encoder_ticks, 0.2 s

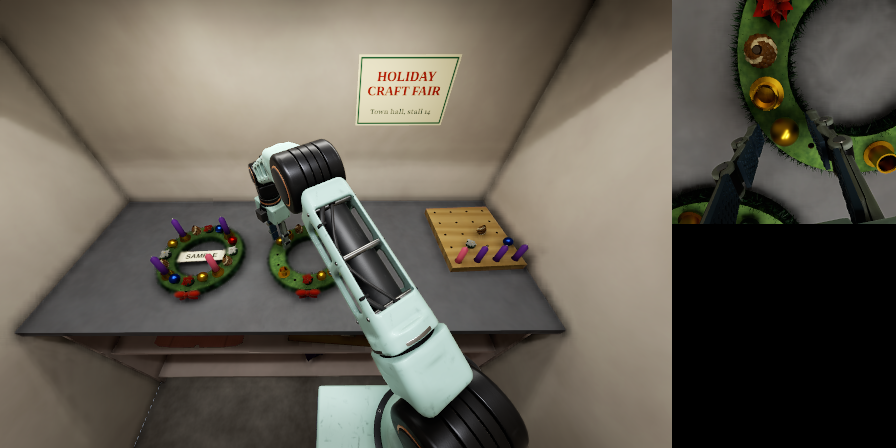R joints -32 61 -2 64 3 56 74, 574 330 59, -1 0 -100, -69 -72 0, 53. Torso joints 388. Base. Camera 1 135 726, 70 0 -72, -1 -100 0
1680,2738,2021,2778,2079,2681,2885,53,388,0,0,2048

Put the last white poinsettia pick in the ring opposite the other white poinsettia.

1681,2706,2020,2784,2079,2705,2883,53,388,0,0,2048
